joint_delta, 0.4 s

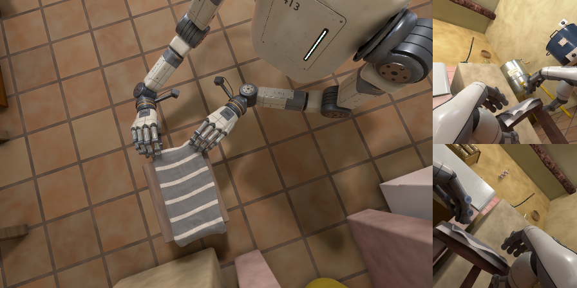R joints 9 19 -1 56 -36 75 56, 470 -147 295, 61 75 -26, 16 20 97, 48, tips 15 15 124, 21 78 125, 4 78 125, -12 79 122, -28 81 109. L joints -5 6 -63 87 -112 -63 112, 373 -71 294, 90 -12 -41, -41 -1 -91, 50, tips 15 -14 125, 21 -79 126, 4 -80 126, -12 -80 122, -28 -82 109. Torso joints 14. Camera 431 51 977, -12 -10 -99, -60 80 -1

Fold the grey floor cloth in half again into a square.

R508489491509494479501501t500500500i500500500m500500500r500500500l500500500 L525488515489518521496501t500500500i500500500m500500500r500500500l500500500
